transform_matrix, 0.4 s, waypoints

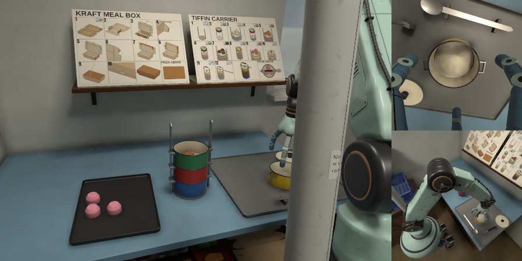R 433 -171 119, 0 1 -100, 31 95 1, 135, tips 0 -76 147, 65 38 147, -65 38 147. Base. Camera -277 431 545, 88 -31 -37, -32 -95 3
matrix: -0.952 0.307 -0.002 0.433 0.307 0.952 0.007 -0.171 0.004 0.006 -1.000 0.119; gripper: 0.135; thumb: 0.000 -0.076 0.147; index: 0.065 0.038 0.147; middle: -0.065 0.038 0.147
base: 0.000 0.000 0.000

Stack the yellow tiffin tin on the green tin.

matrix: -0.941 0.338 -0.004 0.434 0.338 0.941 -0.001 -0.177 0.003 -0.002 -1.000 0.059; thumb: 0.000 -0.075 0.147; middle: -0.066 0.038 0.147
